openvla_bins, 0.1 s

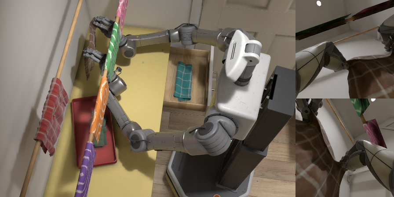R -260 -383 1773, -86 -50 -5, 22 -28 -93, 0, tips 18 45 135, 26 55 136, 5 52 136, -11 51 131. L -284 -225 1684, -84 -53 -4, -29 39 87, 0, tips 18 -46 135, 18 -58 136, 5 -54 136, -11 -51 131. Base. Camera 2441, 0 -47 -88

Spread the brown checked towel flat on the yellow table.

133 130 136 123 135 125 0 128 128 128 128 128 128 128 128 128 128 128 128 133 130 136 124 135 125 0 128 128 128 128 128 128 128 128 128 128 128 128 128 128 128
